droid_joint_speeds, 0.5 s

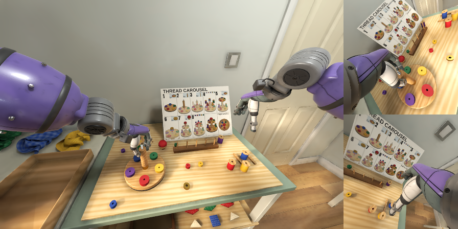R joints 130 74 -77 110 -108 81 -135, 535 -345 231, 0 0 -100, 99 -17 0, 96, tips 15 -12 123, 21 106 124, 4 106 125, -13 107 122. L joints 167 23 -146 113 84 -18 55, 533 50 131, -1 0 -100, -81 59 1, 24, tips 15 -27 124, 23 -65 125, 6 -66 125, -10 -43 56. Torso joints 332. Base. Head -8 29. Camera 202 -13 460, 87 -13 -48, -15 -99 0

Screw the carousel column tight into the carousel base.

[0.00, 0.00, 0.00, 0.00, 0.00, 0.00, 0.00, 0.00, 0.000, 0.000, 0.000, 0.000, 0.000, 0.000, 0.000, 0.000, 0.000, 0.000, 0.000, 0.000, -0.51, -0.01, 0.83, 0.00, -0.37, -1.78, 1.74, 0.76, 0.000, 0.000, 0.000, 0.000, 0.002, 0.000, 0.000, 0.000, 0.000, 0.000, 0.000, 0.000, -0.001, 0.000, 0.000, 0.000, 0.00, 0.00]
